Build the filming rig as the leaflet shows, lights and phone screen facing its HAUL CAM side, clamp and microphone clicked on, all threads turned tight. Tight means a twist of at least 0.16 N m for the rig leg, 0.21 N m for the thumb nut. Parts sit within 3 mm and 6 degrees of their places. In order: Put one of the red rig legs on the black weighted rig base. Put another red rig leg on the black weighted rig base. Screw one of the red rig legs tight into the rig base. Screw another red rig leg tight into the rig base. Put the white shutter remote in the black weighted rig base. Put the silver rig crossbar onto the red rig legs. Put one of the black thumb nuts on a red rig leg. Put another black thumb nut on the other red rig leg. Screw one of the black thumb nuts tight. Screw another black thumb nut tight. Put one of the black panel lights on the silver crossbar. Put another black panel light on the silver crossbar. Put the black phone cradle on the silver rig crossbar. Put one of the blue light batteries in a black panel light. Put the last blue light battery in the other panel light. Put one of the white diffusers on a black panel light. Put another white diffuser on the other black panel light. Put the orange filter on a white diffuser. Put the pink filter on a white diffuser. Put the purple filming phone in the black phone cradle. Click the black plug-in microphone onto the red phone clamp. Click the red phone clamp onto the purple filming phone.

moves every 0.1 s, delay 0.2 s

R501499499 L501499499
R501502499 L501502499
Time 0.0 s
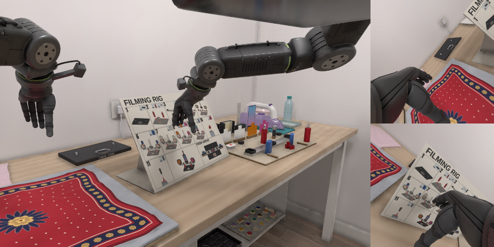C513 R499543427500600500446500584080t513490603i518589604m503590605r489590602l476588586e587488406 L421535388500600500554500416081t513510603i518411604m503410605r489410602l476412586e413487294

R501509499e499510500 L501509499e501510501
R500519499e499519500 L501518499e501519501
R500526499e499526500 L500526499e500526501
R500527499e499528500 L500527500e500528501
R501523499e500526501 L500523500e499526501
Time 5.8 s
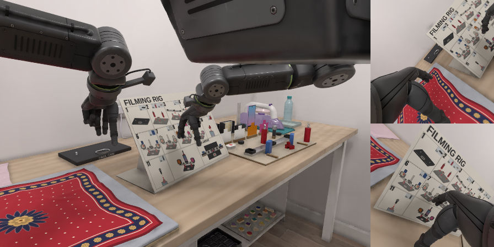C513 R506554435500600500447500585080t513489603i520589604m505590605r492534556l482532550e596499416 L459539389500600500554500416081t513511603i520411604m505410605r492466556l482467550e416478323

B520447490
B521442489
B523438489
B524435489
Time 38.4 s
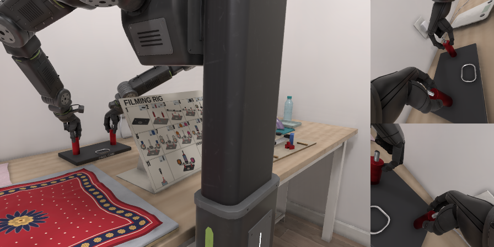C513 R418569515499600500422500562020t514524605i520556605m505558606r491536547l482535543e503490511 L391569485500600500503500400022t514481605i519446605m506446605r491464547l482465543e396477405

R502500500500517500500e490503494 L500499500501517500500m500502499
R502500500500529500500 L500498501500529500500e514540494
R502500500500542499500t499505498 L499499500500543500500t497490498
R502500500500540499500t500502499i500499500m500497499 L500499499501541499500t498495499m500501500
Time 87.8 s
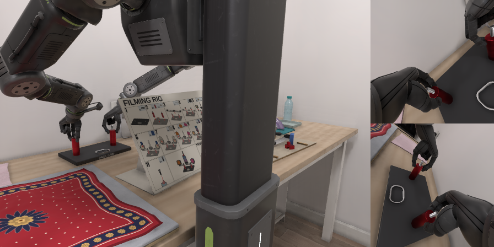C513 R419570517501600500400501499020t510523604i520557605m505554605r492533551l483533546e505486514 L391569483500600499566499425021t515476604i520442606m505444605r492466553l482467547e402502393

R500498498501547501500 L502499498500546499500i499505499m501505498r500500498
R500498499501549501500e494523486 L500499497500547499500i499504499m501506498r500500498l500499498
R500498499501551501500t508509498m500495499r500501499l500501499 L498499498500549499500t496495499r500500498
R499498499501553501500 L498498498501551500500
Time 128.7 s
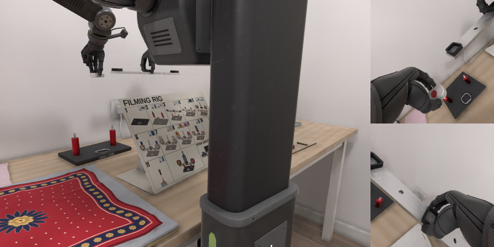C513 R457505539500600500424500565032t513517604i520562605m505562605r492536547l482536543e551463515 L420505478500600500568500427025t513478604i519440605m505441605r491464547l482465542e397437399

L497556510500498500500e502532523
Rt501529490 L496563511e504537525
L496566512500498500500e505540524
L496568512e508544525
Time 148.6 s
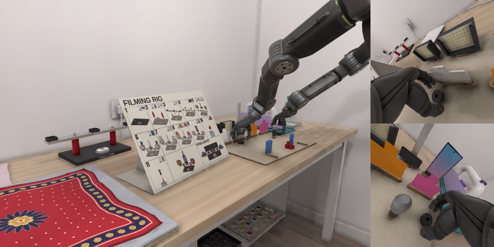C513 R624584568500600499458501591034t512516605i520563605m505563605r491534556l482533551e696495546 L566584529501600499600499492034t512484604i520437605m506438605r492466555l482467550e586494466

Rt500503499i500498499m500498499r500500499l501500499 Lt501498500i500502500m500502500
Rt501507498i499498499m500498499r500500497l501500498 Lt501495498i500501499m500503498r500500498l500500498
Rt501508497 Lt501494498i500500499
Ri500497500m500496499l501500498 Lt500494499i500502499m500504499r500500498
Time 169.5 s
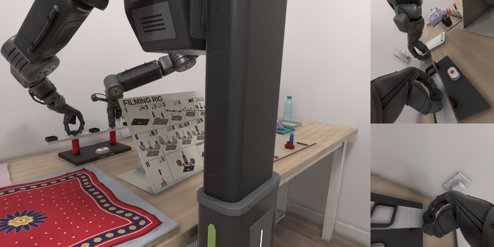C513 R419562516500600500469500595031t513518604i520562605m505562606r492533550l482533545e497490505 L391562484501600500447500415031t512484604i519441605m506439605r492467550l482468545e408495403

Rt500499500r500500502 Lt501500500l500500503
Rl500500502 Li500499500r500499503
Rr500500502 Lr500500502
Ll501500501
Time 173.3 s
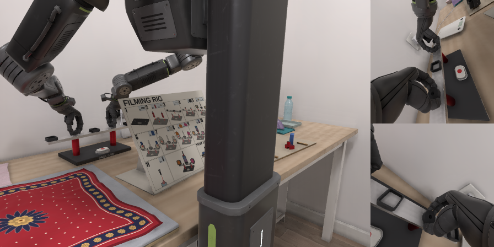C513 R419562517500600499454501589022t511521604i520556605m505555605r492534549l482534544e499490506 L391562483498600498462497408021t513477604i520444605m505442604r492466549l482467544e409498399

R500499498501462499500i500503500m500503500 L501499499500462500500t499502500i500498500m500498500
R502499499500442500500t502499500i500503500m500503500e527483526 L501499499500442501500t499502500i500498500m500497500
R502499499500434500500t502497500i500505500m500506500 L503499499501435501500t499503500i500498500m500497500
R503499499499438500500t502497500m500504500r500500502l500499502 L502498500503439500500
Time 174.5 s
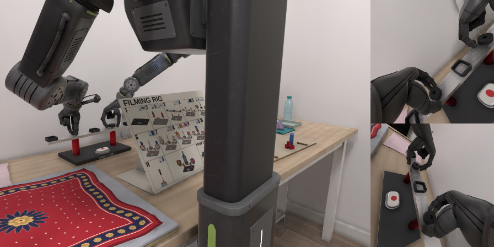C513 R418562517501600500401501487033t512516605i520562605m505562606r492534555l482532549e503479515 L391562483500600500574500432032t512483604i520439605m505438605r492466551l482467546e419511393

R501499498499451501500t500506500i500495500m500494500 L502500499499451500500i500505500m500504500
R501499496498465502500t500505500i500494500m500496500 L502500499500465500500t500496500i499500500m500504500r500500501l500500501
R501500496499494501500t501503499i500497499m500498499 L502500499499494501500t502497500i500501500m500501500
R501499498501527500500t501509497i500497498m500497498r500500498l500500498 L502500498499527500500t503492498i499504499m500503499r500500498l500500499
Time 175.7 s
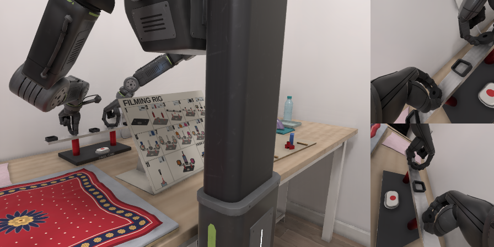C513 R419563517502600499400502507020t510522604i520556605m505554605r492534551l482534546e505479516 L391562484499600499558500419022t512477604i519443606m505444605r492466551l482467546e415509389

R499498498502561501500t507509498m500496499r500500498l500501498 L502500498499559498500t503492498i500506498m500505498r500499498l500499498
R499498498502566501500 L501500498500565498500
R499498498502569501500t506509498i500497499m500497499e466520469 L500499498500568498500t504493499i500505499m500505499
R499498498502554501500t503505500i500499500m500499500 L501498499502554498500t501497500i500502500m500502500
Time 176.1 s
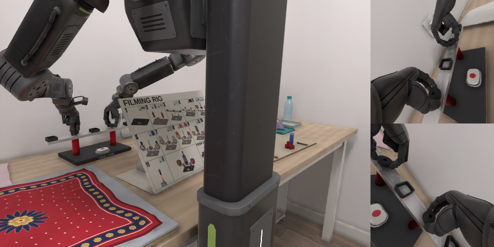C513 R419562517501600499422502563020t510522604i520556605m505554605r492534549l482534544e504488511 L391562484499600498502498400022t510478604i520443605m505443605r492466549l482466544e408501391

R499498497501533500500t500501500i500501500m500501500r500500501l500499501 L502498499502533498500t499500500i499500500m500500501r500501501l500501501
Rt500501500i500502500m500502500 Lt499501500i499499500m500499500
Rt501500500i500503500m500503500 Lt499501500i500498500m500498500
Rt502499500i500503500m500502500 Lt499502500i500498500m500497500
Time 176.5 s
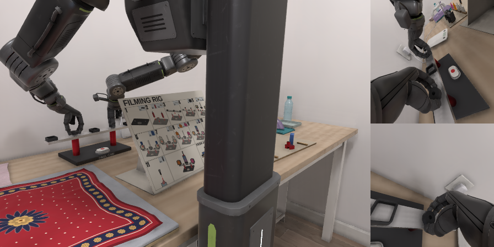C513 R418562516500600499467501594023t508520605i520556605m505555605r492534549l482534544e497491505 L391562484500600500448500414024t511479604i520442606m505443606r492466549l482467544e409497402

Rt502497499i500504500m500503499 Lt499504500i500496500m500496500
R501499500t503495499m500505499r500500502l500500502
Rt503497500m500504500l500500503 Lt501502500r500500502l501500501
Rr500501504 Lt502501500l501501502
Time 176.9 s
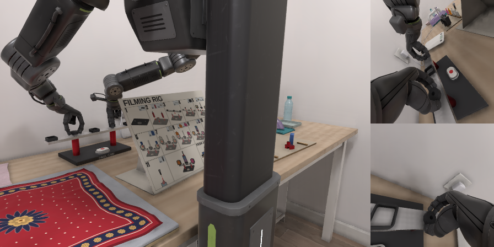C513 R418562516500600499469501595028t510519604i520561605m505559605r492534549l482534544e497491504 L391562483500600500447500415030t510482604i519439606m505439606r492466549l482467545e409497402

Rr500500503 Lr500499504l500500504
R502499500r500500503l500500501 Lr500500503l500500503
Rl500500501 Lt501500500r500499503l500500502
Rl501499503 Lr500500502l500500502
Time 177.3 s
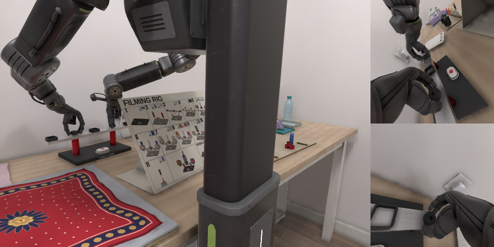C513 R418562516500600499469501595033t512516604i520562605m505562605r492534554l482534547e497491504 L391562484500600500447500415033t512483604i519438606m505438606r492466553l482467548e409496402

hold
Rl500500501
Rr500500501
hold
R502499500501493500500 L501499499500493500500
R501500500500474500500e514493513 L501499498499473501500
R501500500500453501500 L501500498499453501500
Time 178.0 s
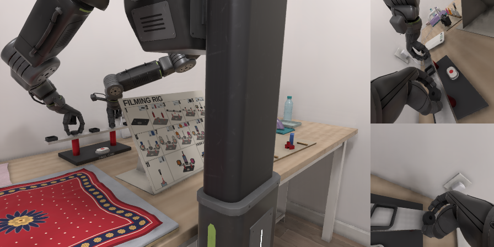C513 R418562516500600499469501595033t512516604i520562605m505562605r492534556l482533550e497491505 L391562484500600500447500415033t512483604i519438606m505438606r492466555l482467550e408497402

R501499499500438501500e527480527 L503499498500439501500
R502498498500434501500 L504498500502436500500e508521472
R502498499499440501500 L503497501504440500500
R502499499499447501500 L502498501503447501500
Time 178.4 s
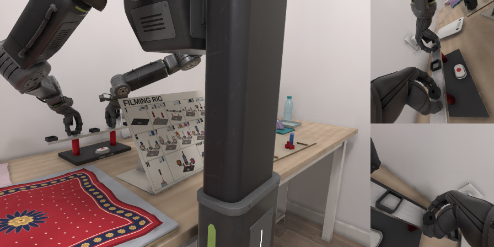C513 R418562516501600500427501568033t512516604i520562605m505562605r492534556l482533550e505486512 L391562483499600497495497400033t512483604i520437606m505438606r492466555l482467550e407501390

R501498500499453501500 L500498500502452501500
R501497501500459501500 L500499500501458501500
R499496502500464501500 L500499499501462501500
R498496501500467502500 L501500499500466501500
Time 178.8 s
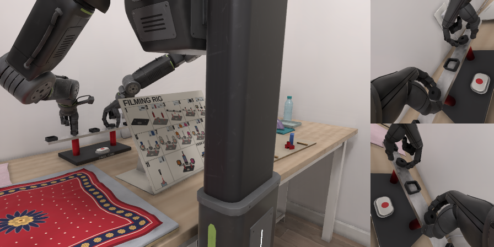C513 R419563516502600499401502513033t512516604i520562605m505562605r492534556l482533550e504477516 L392562483500600499552499415033t512483604i519437606m505438606r492466555l482467550e414508389

R499497499499467501500t500502500i500499500m500499500e503531488 L501500499500466501500t500499500i500503499m501502499
R501498500500458501500t500505500i500496500m500495500 L502500499499458500500t500495500i500506499m501506499
R502499500500447501500t500505500 L501500499499448500500m500505500
R502500498499453502500t500505500i500496500m500495500 L502500499499454500500t500496500i500504500m500504500
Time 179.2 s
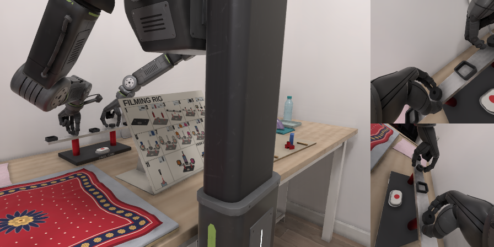C513 R418562517501600500403501475032t512517604i520561605m505562605r492534556l482533550e504483513 L391562483500600500582500442031t512483604i519439605m505439605r492466555l482467550e421512395

Rt500504500i500501500m500495500 L502500499499472501500t500501500i500498500m500504500
R501500497500505501500t500504500 L502500498499505501500t501497499i500499500m500501499
R501499498502535499500t500503499i500497499m500500499r500500499 L502499498499534500500t501492499i500502500m500503499r500500498l501499498
R502499498501549499500t501508497i500495499m500499498r500500497l501500498e532483527 L501499497499548500500t501493499
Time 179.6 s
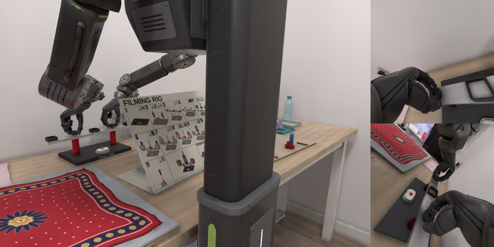C513 R418562517500600499424499435023t512522605i520560605m505555605r492534556l482533550e496488507 L391562484500600500598500483025t512480604i520441605m506443605r492466555l482467550e427512403

R501498496500547501500m500497499 L501499498500547500500i500504500m500504499r500500497l501500498
R501498496499541502500m500496499r500500497l501500498 L501500498501542500500t499494498i499504499m500505498l500500498
R501498496499537502500t502507499l500500498e502480509 L501500499501539499500t498493498i499506499m500507498r500500498l500500498
R502498495499539501500t503508499m500498500r499500498l500500498e505497504 L501499498500540499500r500500498l500500498
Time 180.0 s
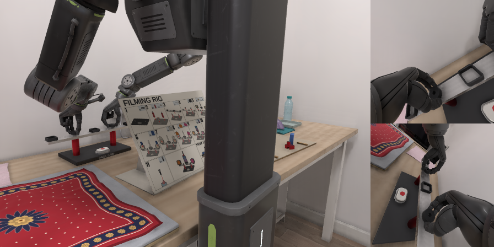C513 R419563517502600501402502479020t511523604i520558605m505555604r492534553l483533548e504481514 L391562484499600499580500440023t514477604i520442606m506442605r492466553l483467548e420512393

R501498495500542501500r499500498l500500498e509514498 L501499498500544499500
R500498497500548501500t504508498m500498499r500500498e507524492 L501499498500548499500i500504499r500500498l500500498
R499498498501555502500t506507499r500500498l500501498 L501500498500555499500
R499498498501563502500 L500500497500562499500t501492499m500506499r500500498l500499498
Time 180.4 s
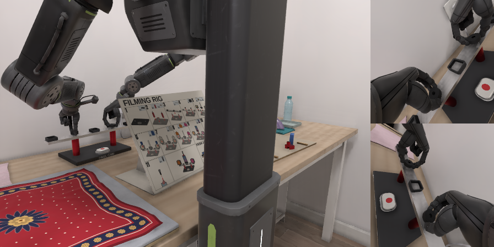C513 R419563517502600499403502523020t510524604i520558605m505555605r492534550l482533545e507482515 L391562484499600499544499410022t512477604i520443605m506443605r492466550l482467546e412507389

R499498498502568501500e474523473 L500499498500566499500
R499498498502566501500t504506499r500501499 L500499498501565499500t502494499i499502499m500504499r500499499
R498497498502548500500t501503499i500499500m500499500r500501500e468508476 L501498499502548498500t500499499i500501499m500502499r500500501l500500501
R499498498502523500500t500501499i500501500m500501500r500500501 L501498499502524498500t499501500i500501500m500500499l500501501
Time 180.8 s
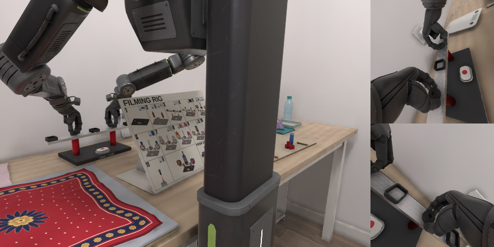C513 R419563517500600498448501585021t511522605i520557605m505554604r492534549l482534544e502490508 L391562483498600498469497405022t512477604i520443605m505442606r492466548l482466543e407499396

R499498499501488500500t501500500i500503500m500502500 L501499499501488499500t499502500i500499500m500499500
R500498499501459500500t502499500i500504500m500503500 L501499499500459500500t499502500i500498500m500498500
R501498499500440500500t502499500i500504500m500503500e526482526 L502499498500441500500t499502500i500497500m500498500
R501499499500434500500t502498500i500503500m500504500 L503498499501435500500t500503500i500497500m500498500e506519470
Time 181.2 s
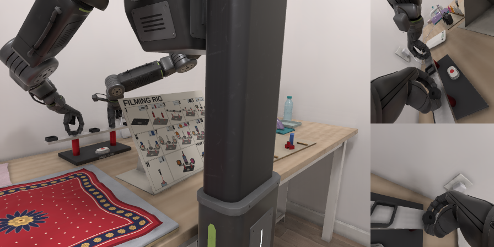C513 R418562516499600500458500591025t508520604i520559605m505556604r492534549l482534544e500490507 L391562483499600499458499409025t511479604i520442605m505441605r492466549l482467544e407498396

R502499499500438500500i500501500 L502498500502438500500m500499500
R502499500500444500500t500499500i500499500 L501498501503444501500
R502499500500451501500t500498500m500501500r500500501l500500501 L500498501502450502500
R501497501500457501500t501499500m500501500r500500503l500499503 L500498500502456502500r500500501l500500501
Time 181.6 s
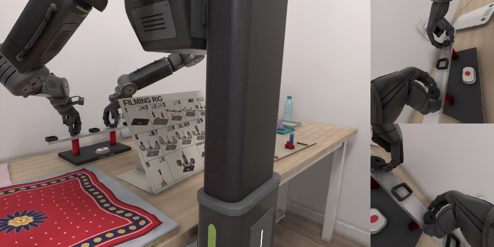C513 R419563516501600500409501542030t511518604i520562605m505560604r492534550l482534544e506482515 L392562483501600498526498403031t511482604i520438605m506437606r492466549l482467544e410505389

R500496502500463502500i500501500 L500498500501461501500t501501500r500500503l500500502
R498496502500467502500r500500503 L501498500501465501500r500500503l500500502
R499497500500467501500t501501500i500500501m501500501r500500504l500500504 L501498500500466501500t501499500i500501500m500502499r500500505l501500505
R500498500500459500500t501505500i500494501m501496501r500500503 L501499499500459501500t501496500i500504500m500506499
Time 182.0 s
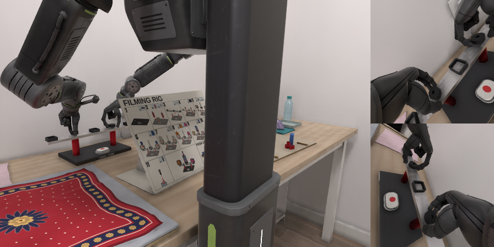C513 R419563516501600500400501494031t511517604i520561605m505561605r492534552l482533547e503478515 L391562483501600500568499427032t512482604i520438605m506437606r492466551l482467546e417510392

R501499500500448500500i500496500 L500499500500448501500i500504500m500505500
R502499498499452501500t501505500i500494500m500495500 L501500499500453501500t500496500i500504500m500504500
R502499496498469502500t500504500i500498500m500495500 L502500499499470501500t500497500i500505500m500504500
R502499496500501501500t500504500 L502499499499502501500t501500500i499500500m500501500
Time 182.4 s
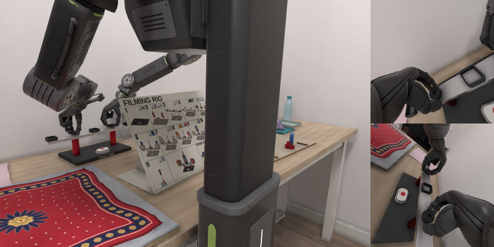C513 R418562517501600501418501443023t513522604i520559606m506557605r492534556l482533550e498486508 L391562484501600501596500474025t512480604i520442605m506442605r492466556l483467550e426512401

R502499498501533500500t500503499i499496499m500498499r500500499l501500499 L502499499499532500500t501495499i499501499m500502499r500500499l500500499
R502499498501548500500t501508498i499494498m499497498r500500497l501500498 L501499498500547500500t501492498i499503499m499504498r500500497l500500498
R502499497500548501500t502508498 L501499498500548500500
R501499497499542502500l500500498 L501499499501543500500i500505499m500505498r500500497l500500498
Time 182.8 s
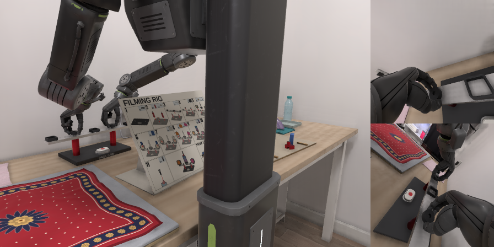C513 R418562517502600501412502452021t511523604i520558606m506556606r492534555l482533550e502485511 L391562484500600499593500464024t513478604i520442605m505443605r492466555l482467550e424512398

R502499496499538502500r500500498l500500498e502481510 L501499499501540500500t499494499m500505499l500500498
R502499496499540501500t503508498r500500498e505496504 L501499499501541500500r500500498
R501498496499543501500r500500498l500500498 L501498499500544499500i499505499r499500498l500500498
R500498497500548501500 L501499499500548499500
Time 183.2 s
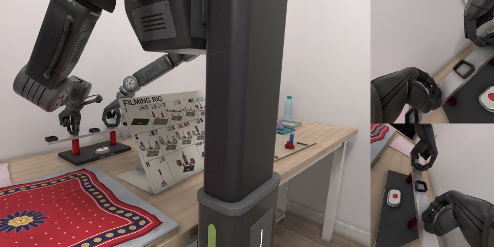C513 R419563517501600501400501499020t511523604i520557605m505554605r492534552l482533547e505479516 L391562483499600499565500424022t513477604i520442605m505443605r492466552l482467547e417510390

R499498498501555502500t505507498r500500498l500501498 L501499498500555499500t499493498r500500498l500499498
R499498498501563502500e487528479 L501499498500562499500
R499498498501568501500 L500499498500566499500
R499498498501567501500t504507499i499497500m500499500r500501499l500500499e464515470 L500498499501565499500t501495499i500503500m501504499r500499499l500500499
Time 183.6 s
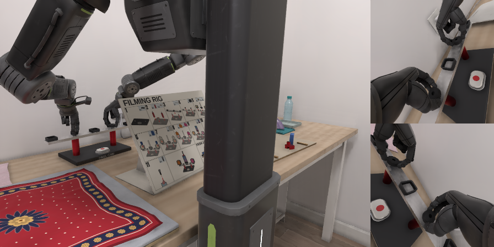C513 R419563517501600499414501551020t510523604i520557605m505555605r492534550l482534545e506487512 L392562483499600498514498401022t511477604i520443605m504442605r492466549l482466545e408503390

R500498498501548500500t501503500i500499500r500501500 L501498499502548498500t501499500i500501500m500502500r499500500
R500498498501527500500t500501500i500502500m500501500r500500501l500500501 Lt500501500i500499500m500499500r500500501l500500501
Rt501500500i500503500m500502500l500500501 L502498499t500501500l500500501
Rt502500500i500504500m500503500 Lt499501500i500498500m500498500
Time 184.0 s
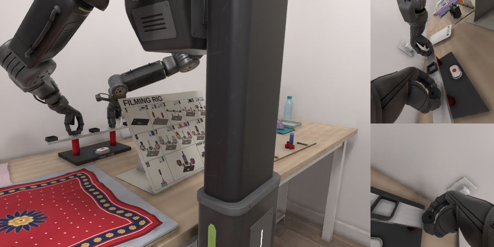C513 R419562517499600499464500593022t509521604i520556605m505554605r492534549l482534544e498491505 L391562483499600499451499413023t511478604i520443605m505442605r492466549l482466544e408497401

Rt502499500i500503500m500503500 Lt499502500i500497500m500497500
Rt501497500i500503500m500504500 Lt500503500
Li500499500
Rt501498500m500503500r500500501l500500501 Lt501502500i500499500r500500502l500500501
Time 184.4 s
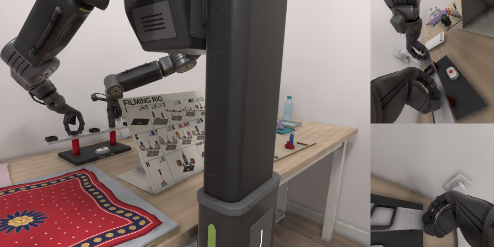C513 R418562516500600500469500595027t510519604i520560605m505558605r492534550l482534545e497491505 L391562483500600499447500415028t511480604i520440605m505439605r492466550l482466545e409496402

Rt502499500r500500502 Lt501502500r500500504
R501499499500496500500m500502500l500500501 L501499499500497500500m501500500l501502503
R501499500500478500500m501501500r500500502l500500501 L500499499500478501500r500499503
R501499500500457500500t501500500l501498503 L500500499500457501500r500500502l501501503
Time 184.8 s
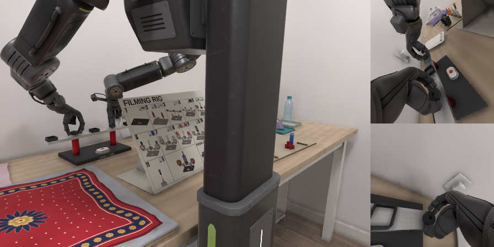C513 R418562516500600500469500595032t511517604i520562605m505561605r492534551l482534546e497491505 L391562483500600499447499415032t512483604i520439605m505438605r492466552l482466546e409496402

R501499499500440500500r500500502e528483526 L502499498500440501500
R502499498500434501500l500500501 L504498499502435500500t501500500r500500501
R502499499500438501500r500500502l500500501 L503497500503439500500
R502499499499445501500l500500501e501471515 L502497501503445501500l500500501
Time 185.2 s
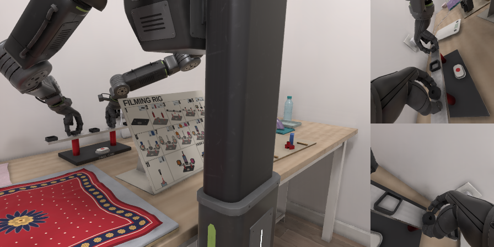C513 R418562516501600500429501571032t512517604i520562605m506562605r492534553l482532548e505487512 L391562483499600497492497400033t512483604i520438605m506438606r492466555l483468549e407501390

R502499499499451501500 L500497501502450501500
R501498501499457501500l500500501 L500498500501456501500
R500496503500462502500 L500499500501461501500
R498496502501466502500 L501499499500464501500
